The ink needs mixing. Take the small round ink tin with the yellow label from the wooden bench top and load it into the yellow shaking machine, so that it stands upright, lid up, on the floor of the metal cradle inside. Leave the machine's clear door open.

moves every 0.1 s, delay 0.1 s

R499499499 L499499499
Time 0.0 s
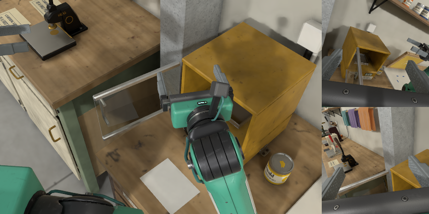C550 R515624378484508598599498517110e549708314 L426620401596507528528469409110e321690404

R499496499 L499497499
R498490498e500491500 L498490498e500492500
R498482498e499484500 L498482498e499484499
R498476498e500478500 L498476498e500478500
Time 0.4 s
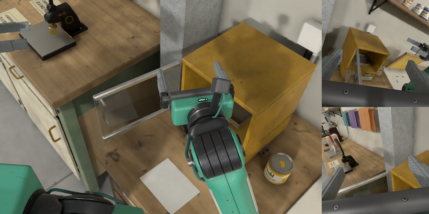C550 R515621378484508598599498517110e549705314 L427617401596507528528469409110e321688404

R498474498e503475499 L498474499e501477501
R499476499e502477499 L499476499e501478501
R499478499e500480500 L499479499e500480500
R499479499e499481500 L499479499e499481499
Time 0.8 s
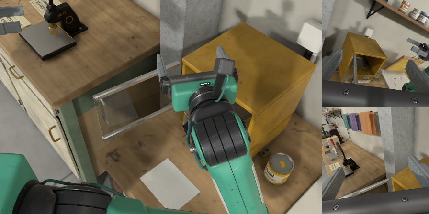C550 R515610378484508598599498517110e550695313 L427606401596507528528469409110e321677404

R498481499e497483500 L498481498e499483498
R498487499e495490501 L498487498e498488497
R498494498
hold
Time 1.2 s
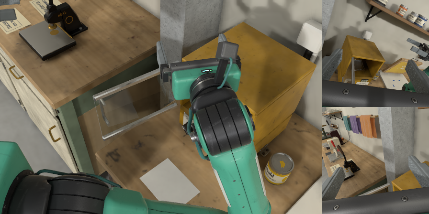C550 R514603378484508598599498517110e548687314 L426600401596507528528469409110e321669404

hold
hold
hold
R509500501499502502487
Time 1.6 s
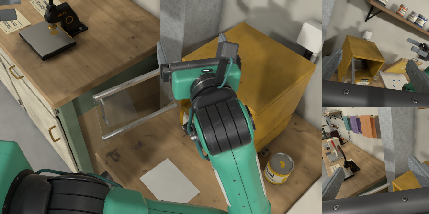C550 R515603378484508598599498517110e549687314 L427600401596507528528469409110e321669404

R521502503496504505500
R534504505494506507500
R544506507493508509500
R550510508492511510500
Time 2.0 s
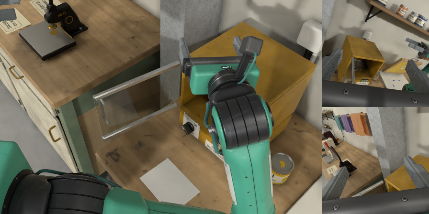C550 R529606381491515599599509508097e549688312 L427600401596507528528469409110e321669404

R552512507492513509500
R552514505492514508500
R551516503492515507500
R550519502492516505500
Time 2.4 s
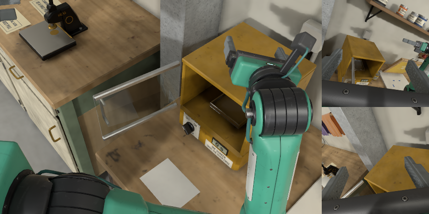C550 R553613384508527596596522486097e549688308 L427600401596507528528469409110e321669404

R547521500493517503500
R542523497494518501500
R538525494494518499500
R532526491494518497500
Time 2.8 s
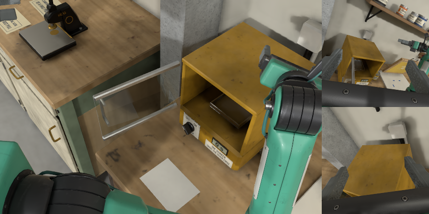C550 R573624383531537588589521459097e547690304 L427600401596507528528469409110e321669404

R527528490495518495500
R523532489496518494500
R520537488497516493500
R517543488498513493500
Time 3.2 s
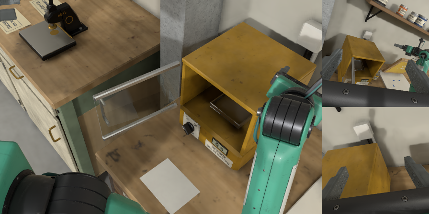C550 R583637380553539575578512438097e543696299 L426600401596507528528469409110e321669404

R514547490498510494500e466532479
R510549492499507495500e462531478
R506550493500504495500
R503551494501501495500
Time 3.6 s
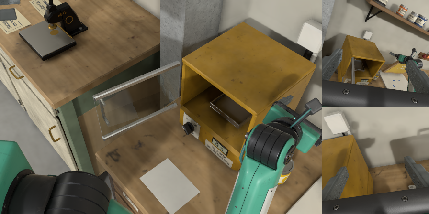C550 R589659376566535566570504428097e528711290 L427600401596507528528469409110e321669404

R502551495501499496500
R501551497501498497500
R499551498502497497500
R498550498502495497500e469508476
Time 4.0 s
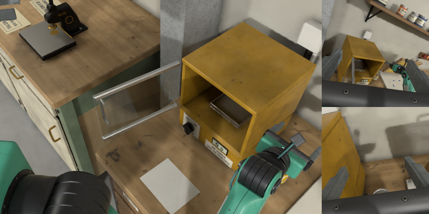C550 R590682375567530568571501430097e508721281 L426600401596507528528469409110e321669404

R497551498502494497500e476502473
R496551498502494497500e481498473
R496550499503493498500
R495548500503492498500
